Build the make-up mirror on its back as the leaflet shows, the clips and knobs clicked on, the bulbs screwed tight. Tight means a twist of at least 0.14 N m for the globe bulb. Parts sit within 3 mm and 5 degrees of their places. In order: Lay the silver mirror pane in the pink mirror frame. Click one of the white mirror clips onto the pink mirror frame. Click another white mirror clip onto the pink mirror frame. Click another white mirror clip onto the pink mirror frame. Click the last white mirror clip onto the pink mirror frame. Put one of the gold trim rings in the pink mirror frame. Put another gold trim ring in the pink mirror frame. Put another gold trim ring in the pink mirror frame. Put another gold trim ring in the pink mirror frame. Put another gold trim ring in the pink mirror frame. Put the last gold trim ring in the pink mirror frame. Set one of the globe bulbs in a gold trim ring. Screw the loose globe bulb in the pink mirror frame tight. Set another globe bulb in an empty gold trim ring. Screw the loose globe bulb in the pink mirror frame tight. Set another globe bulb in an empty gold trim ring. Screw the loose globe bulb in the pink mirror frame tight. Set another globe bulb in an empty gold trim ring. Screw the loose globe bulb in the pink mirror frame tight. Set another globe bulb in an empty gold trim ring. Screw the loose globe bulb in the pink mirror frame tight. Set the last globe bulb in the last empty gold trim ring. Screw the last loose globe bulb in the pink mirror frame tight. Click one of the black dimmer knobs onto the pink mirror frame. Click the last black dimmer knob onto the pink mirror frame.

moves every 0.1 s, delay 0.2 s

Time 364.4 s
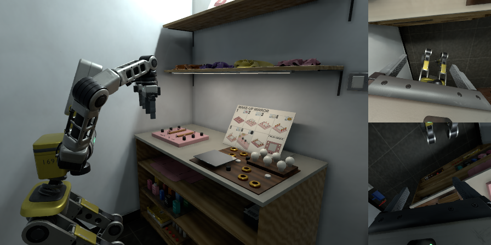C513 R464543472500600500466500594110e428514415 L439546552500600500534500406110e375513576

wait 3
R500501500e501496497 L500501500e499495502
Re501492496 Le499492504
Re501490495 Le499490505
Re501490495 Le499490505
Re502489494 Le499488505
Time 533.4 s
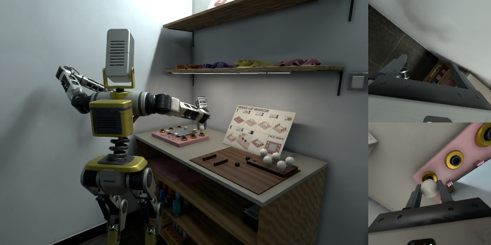C513 R530603637500600500402500480041e525561566 L356583620469594516546500589110e318498578

R500500500500500500500
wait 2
R500499501500475500500
R500499501500450500500
R500499500500441500500
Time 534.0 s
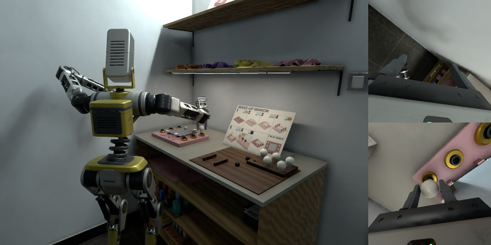C513 R530603637500600500403500477048e525562566 L356583620469594516546500589110e318498578

R500500500500440500500
R500500500500440500500
R500500500500440500500
R500500500500440500500
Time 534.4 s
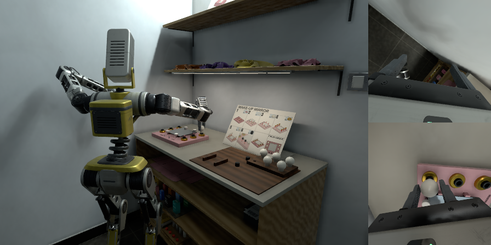C513 R530603637500600500456500410048e526559566 L356583620469594516546500589110e318498578

R500500500500440500500
R501500500500440500500
R500500500500440500500
R500500500500440500500
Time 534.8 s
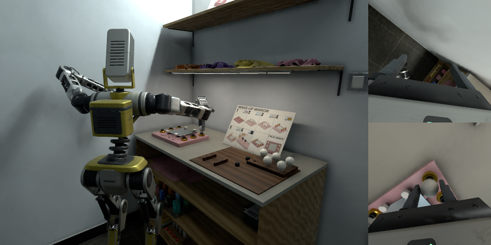C513 R530603637500600500543500410048e528557566 L356583620469594516546500589110e318498578

R500499500500440500500
R500500500499440500500
R500500500499440500500
R500500501500440501500
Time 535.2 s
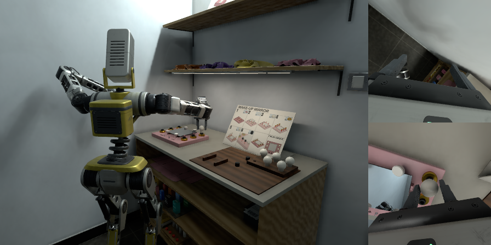C513 R530603637500600500597500477048e528555565 L356583620469594516546500589110e318498578

R500500500500440501500
R500500500500440500500
R500500500500440500500
R500500500500440501500
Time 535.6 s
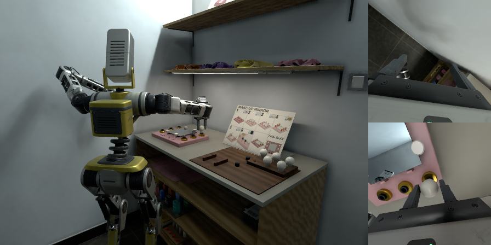C513 R530603637500600500579500562048e529553565 L356583620469594516546500589110e318498578

R500500500500440501500
R500500500500440500500
R500500500500440500500
R500500500500440500500
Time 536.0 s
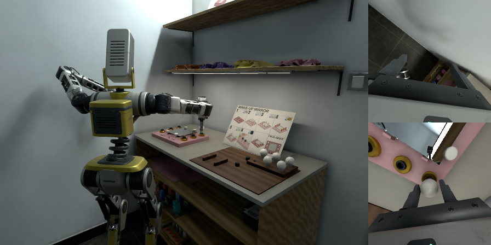C513 R530603637500600500501500600048e529552565 L356583620469594516546500589110e318498578

R500500500500440500500
R500500500500440500500
R500500500500443500500
R500500500500459500500
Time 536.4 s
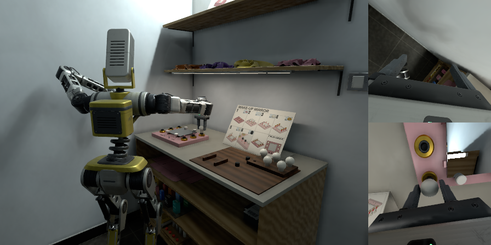C513 R530603637500600500422500563048e530550565 L356583620469594516546500589110e318498578

R500500500500477500496
R500500500500490500500
R500500500500498500496
hold
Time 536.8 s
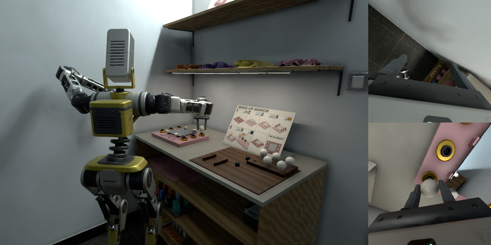C513 R530603637500600500401500515044e530550565 L356583620469594516546500589110e318498578

R500500500500500500496
hold
R500500500500500500496
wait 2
R500500500500525500500
R500501500500550500500
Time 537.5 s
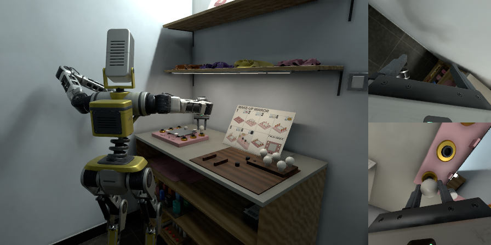C513 R530603637500600500401500514040e530550565 L356583620469594516546500589110e318498578

R500501500500560500500
R500501500500560500500e498506501
R500501500500560500500
R500501500500560500500
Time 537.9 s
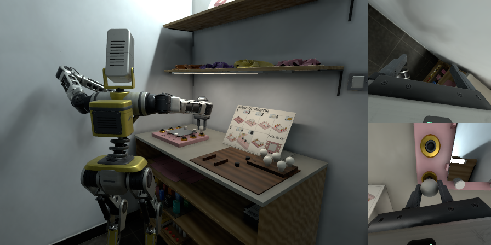C513 R530603637500600500419500558040e530550565 L356583620469594516546500589110e318498578

R500501500500560500500
R500501500500560500500
R500501500500560500500
R500501500500560500500
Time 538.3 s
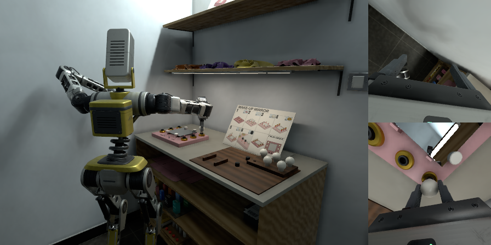C513 R530603637500600500506500600040e529552565 L356583620469594516546500589110e318498578

R500501500500560500500
R500501500500560500500
R500501500500560499500
R500501500500560499500
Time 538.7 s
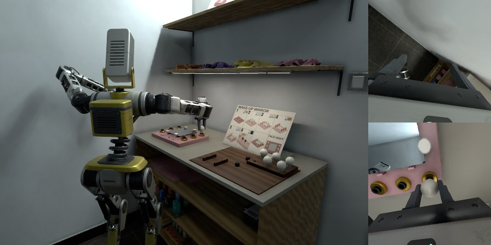C513 R530603637500600500582500558040e529553565 L356583620469594516546500589110e318498579

R500501500500560500500
R500501500500560500500
R500501500500560499500
R500501500500561499500
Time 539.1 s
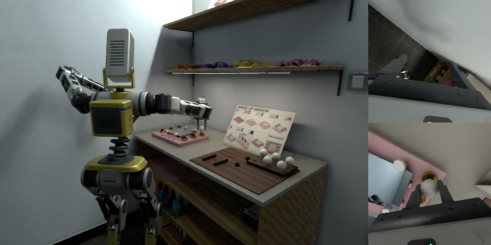C513 R530603637500600500596500472040e528555565 L356583620469594516546500589110e318498579

R500501500500561500500e497507502
R500501500500560500500
R500501500499560500500
R500501500499560500500
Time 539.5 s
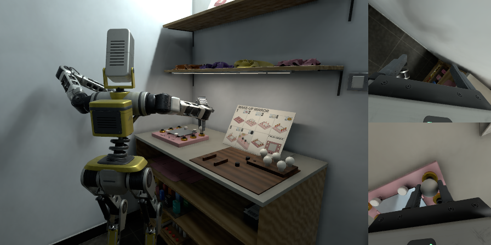C513 R530604637500600500537500407040e528557565 L356583620469594516546500589110e318498578

R500501500500560500500
R500501500500560500500
R500501500500560500500
R500501500500557500500
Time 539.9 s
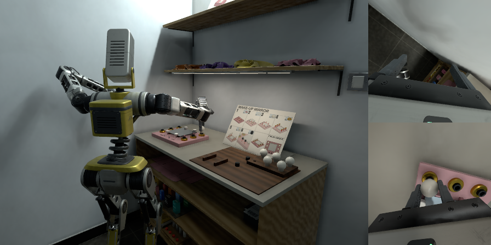C513 R530604637500600500451500413040e527559566 L356583620469594516546500589110e318498578

R500501500500540500500
R500500500500520500510
R500500500500507500508
R500500500500502500500
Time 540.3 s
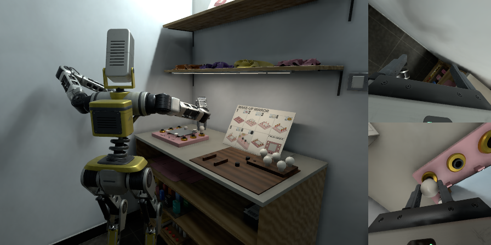C513 R530604637500600500404500472040e526561566 L356583620469594516546500589110e318498578

hold
hold
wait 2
R500500500500475500500
R500499500500450500500
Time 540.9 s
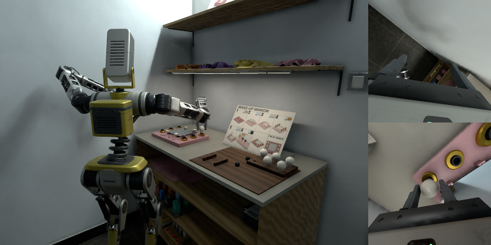C513 R530604637500600500402500478048e525561566 L356583620469594516546500589110e318498578

R501499500500441500500
R501500500500440500500
R500500500500440500500
R500500500500440500500
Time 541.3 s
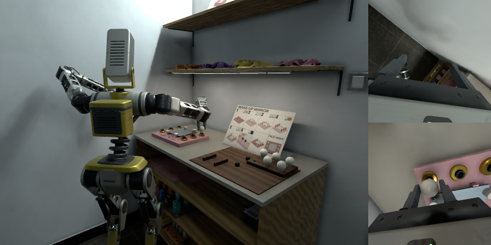C513 R530604637500600500430500428048e526559566 L356583620469594516546500589110e318498578

R500500500500440500500
R500500500500440500500
R500500500500440500500e500500501
R500500500500440500500
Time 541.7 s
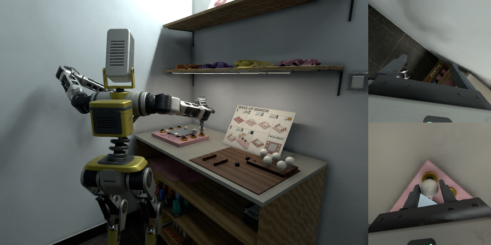C513 R530604637500600500513500401048e528557565 L356583620469594516546500589110e318498578

R500500500499440500500
R500500500500440500500
R499500500500440501500
R500500500500440500500
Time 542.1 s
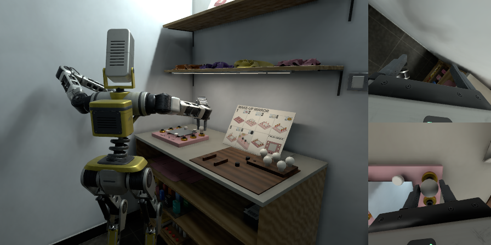C513 R530604637500600500586499448048e528556566 L356583620469594516546500589110e318498578

R500500500500440500500
R500500500500440500500
R500500500500440500500
R500500500500440501500
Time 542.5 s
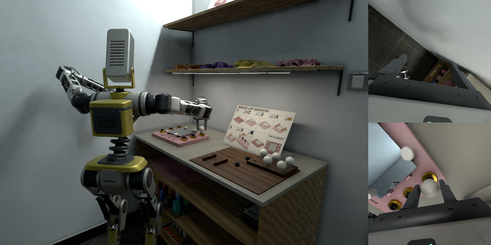C513 R530604637500600500594500535048e529554565 L356583620469594516546500589110e318498578

R501500500500440501500
R501500500500440500500
R500500500500440500500
R499499500500440500500
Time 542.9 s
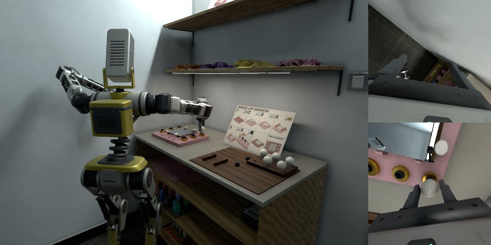C513 R530604637500600500531500595048e529553565 L356583620469594516546500589110e318498578

R500500500500440500500
R500500500500440500500
R500500500500440500500
R500500501500443500500
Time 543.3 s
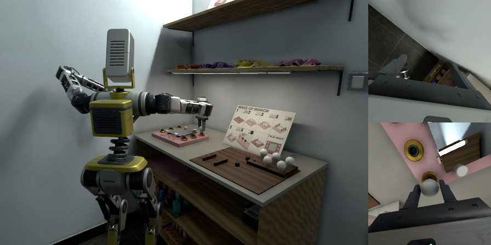C513 R530604637500600500445500584048e530551565 L356583620469594516546500589110e318498578

R500500500500461500500
R500500500500480500496
R500500500500492500500
R500500500499498500496
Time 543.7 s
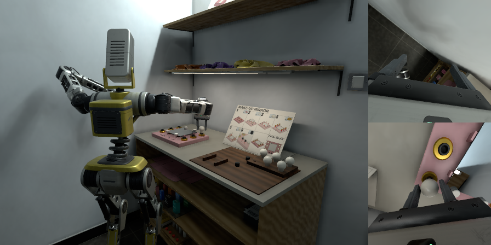C513 R530604637500600500402500522048e530550565 L356583620469594516546500589110e318498578

hold
R500500500500500500496
hold
R500500500500500500496
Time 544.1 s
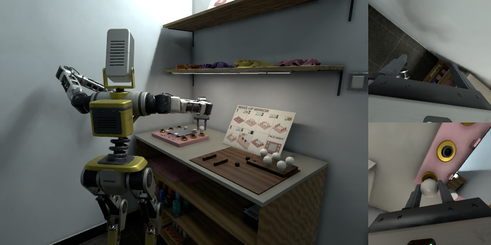C513 R530604637500600499401500515041e530550565 L356583620469594516546500589110e318498578

hold
hold
R500501500500525500500
R500501500500550500500
R500501500500559500500
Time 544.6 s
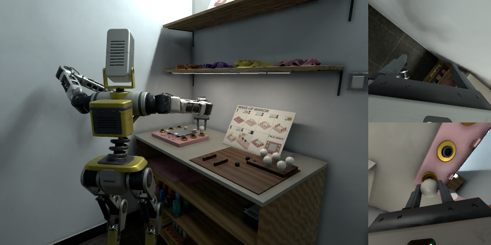C513 R530604637500600500402500519040e530550565 L356583620469594516546500589110e318498578

R500501500500560499500
R500501500500560499500
R500501500500560500500
R500501500500560500500
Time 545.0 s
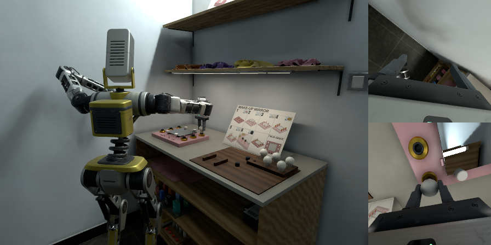C513 R530604637500600500452500588040e529551565 L356583620469594516546500589110e318498578

R500501500500560500500
R500501500500560500500
R500501500500561500500e498507501
R500501500500561500500
